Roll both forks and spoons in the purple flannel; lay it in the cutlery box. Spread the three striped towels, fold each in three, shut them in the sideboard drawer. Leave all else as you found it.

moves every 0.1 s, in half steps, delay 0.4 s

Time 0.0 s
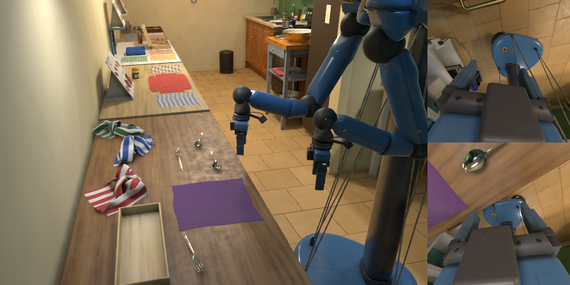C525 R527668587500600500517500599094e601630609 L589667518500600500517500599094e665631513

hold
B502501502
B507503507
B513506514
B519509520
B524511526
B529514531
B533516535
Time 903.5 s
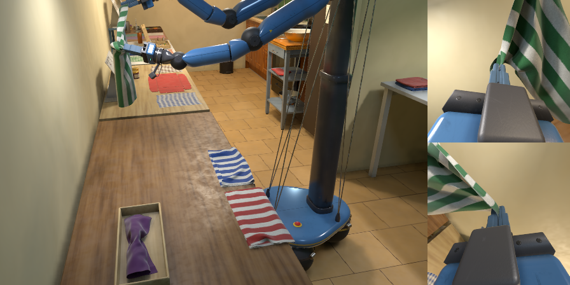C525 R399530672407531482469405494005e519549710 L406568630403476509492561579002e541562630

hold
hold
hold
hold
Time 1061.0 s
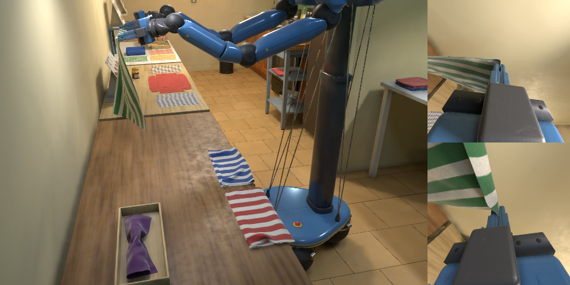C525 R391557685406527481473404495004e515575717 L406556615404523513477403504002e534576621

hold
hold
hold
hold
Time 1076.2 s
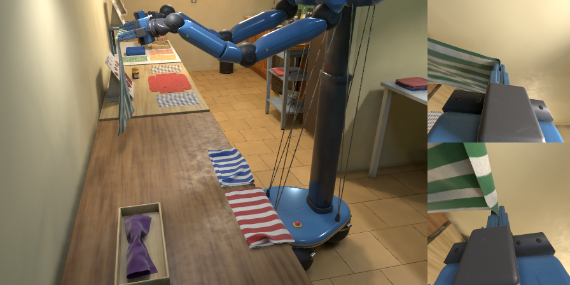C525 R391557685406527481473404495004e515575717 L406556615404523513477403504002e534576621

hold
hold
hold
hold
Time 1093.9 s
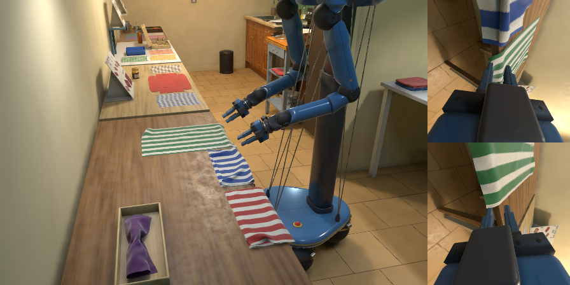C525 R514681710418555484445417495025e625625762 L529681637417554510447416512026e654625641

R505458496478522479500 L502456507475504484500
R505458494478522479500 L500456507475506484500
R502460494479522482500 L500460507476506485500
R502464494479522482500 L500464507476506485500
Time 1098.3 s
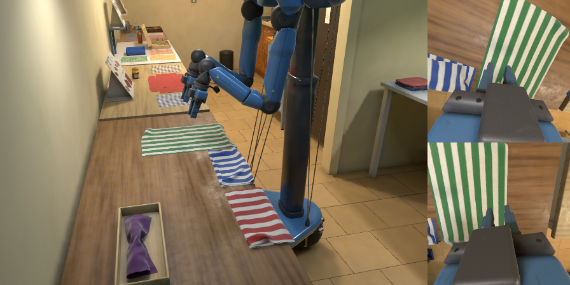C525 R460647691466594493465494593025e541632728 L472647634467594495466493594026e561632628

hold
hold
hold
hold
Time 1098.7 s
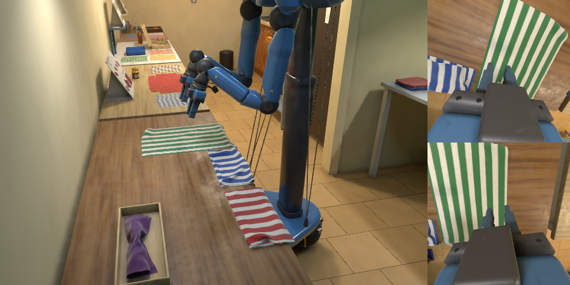C525 R459647691466594493465494593025e540632728 L472647634467594495466493594026e559632628

hold
R488506499500502500494 L490504497499502502522
R472514497 L470510493
R450526493497506500500 L447520488497504500500
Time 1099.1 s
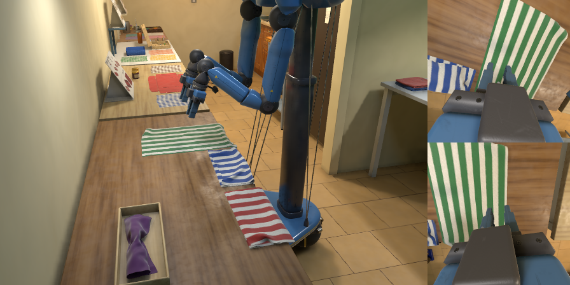C525 R459647691466594493465494593025e540632728 L471647634467594495466493594026e559632628

R433536490496508499500 L426528482496508502500
R423542489496508499500 L416530479495508504500
R420544490496508499500 L412530477495508504500
R420544490497510500500 L414530478495508506500
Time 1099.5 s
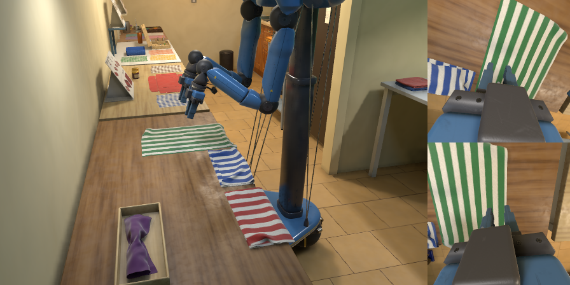C525 R456649691466594494466494594025e538632727 L469648633466594495467494594026e558632628

R420542490497510500500 L414530478495508506500
R423540489497510500500 L416530479495510504500
R427538490497508500500 L422526481495508504500
R446530492497506500500 L441520486496506505500
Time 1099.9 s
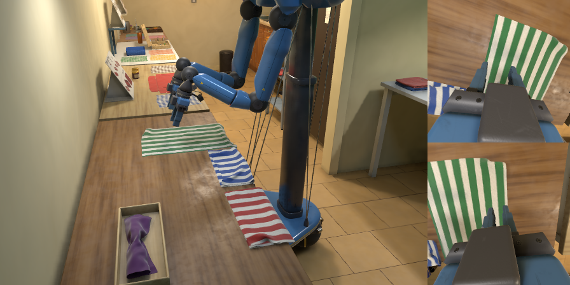C525 R440658689467594493472497596019e528630723 L450655629465593493473497596048e546629628

R466516495497504500500 L464512491498504503500
R486506499 L485504496
R497500500
hold
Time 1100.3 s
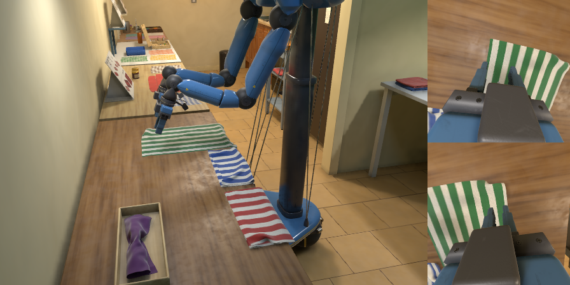C525 R421668687467594494479499598019e514624719 L430662624461592492479500598048e531624627

hold
R501506498
R500514497
R500528497
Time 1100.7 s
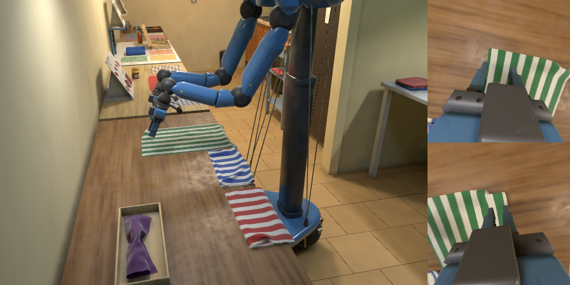C525 R418670686467594493480500598019e512624718 L427664623460591492480500598048e529623627

R501536498
R501540498
R501540498
R501534498
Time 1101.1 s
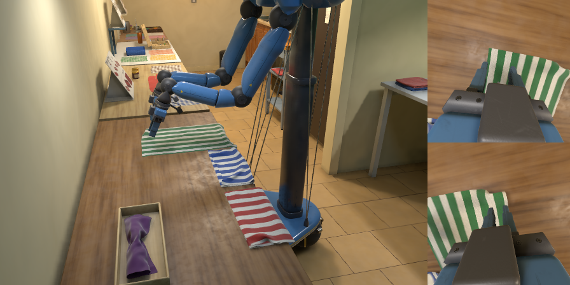C525 R418672686467594493480500598019e512624718 L427664623460591492480500598048e529623627

R501526498
R502520501
R500514500
R502510501
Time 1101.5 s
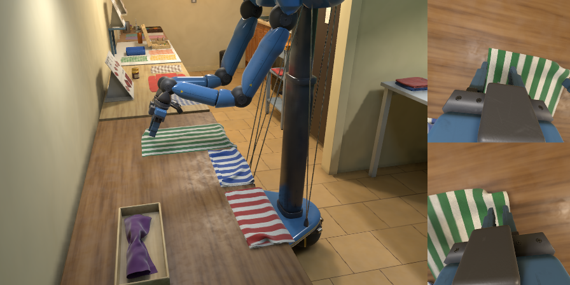C525 R418680686467594493480500598019e512624718 L427663623460591492480500598048e529623627

R503504500
R510502500
R520502500
R527502500
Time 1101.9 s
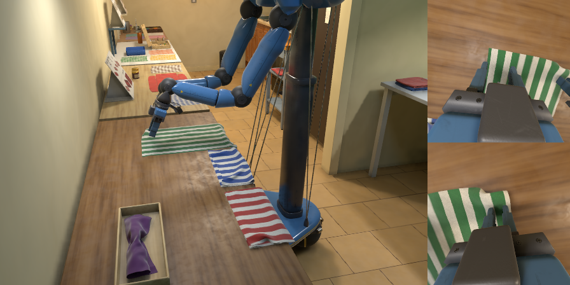C525 R418686686467594493480500598019e512624718 L427664623460591492480500598048e529623627

R529500502
R527502500
R524502501
R522502501
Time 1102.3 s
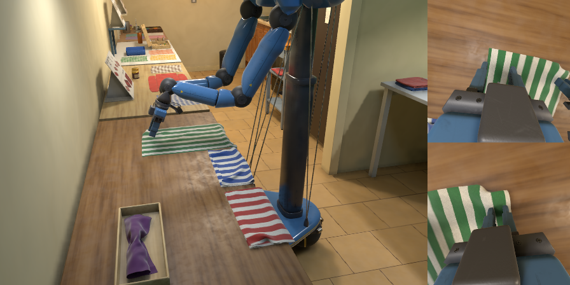C525 R421686685466594493480500598019e516625719 L427664623460591492480500598048e529623627

R517502500
R514502501
R510502500
hold
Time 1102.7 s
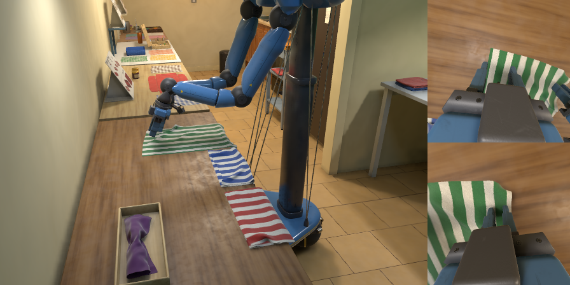C525 R426686686466594493480500598019e519627720 L427664623460591492480500598048e529623627

hold
hold
hold
hold
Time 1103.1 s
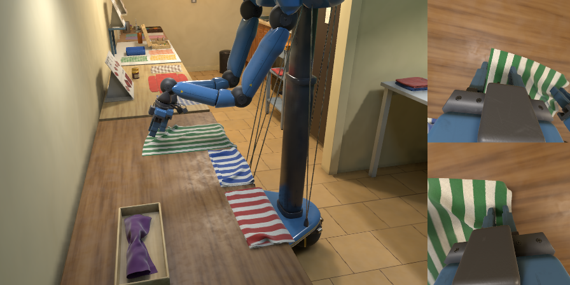C525 R429686686466594493480500598019e522628721 L427663623460591492480500598048e529623627

R499502502
R494502501
R489502502
R482502501
R477502500
R474502501
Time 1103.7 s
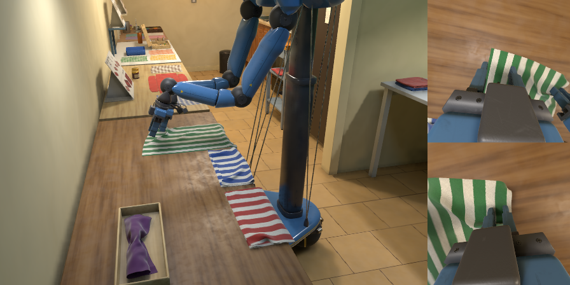C525 R429686686466594493480500598019e522628721 L427663623460591492480500598048e529623627

R472502501
R470502500
R473500500
R474500501
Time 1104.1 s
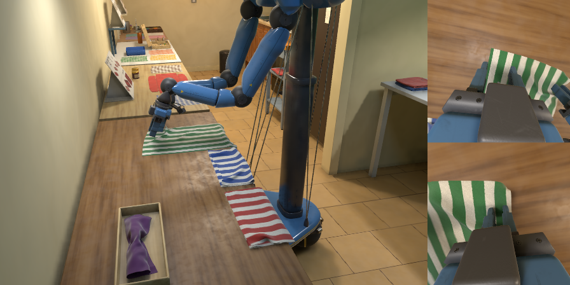C525 R426686686467594493480500598019e519627720 L427663623460591492480500598048e529623627

R480498500499500502500
R488494499
R496486499500500503500
R497474500499500504500
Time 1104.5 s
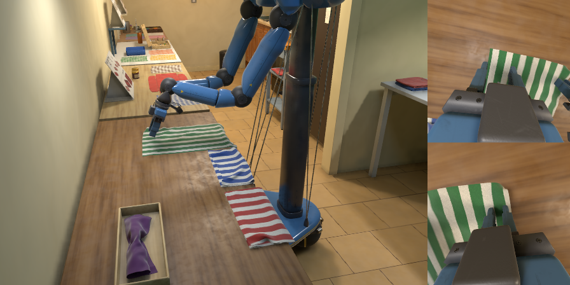C525 R419686686467594493480500598019e512624718 L427663623460591492480500598048e529623627

R495464496498500506500
R492456491498500506500
R490452490499500504500
R488452489499500504500
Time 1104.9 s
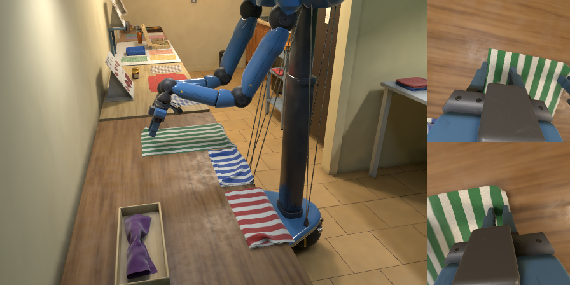C525 R417685686466594493480500598019e511623718 L427664623460591492480500598048e529623627

R492464491
R495476494500500503500
hold
R500496500
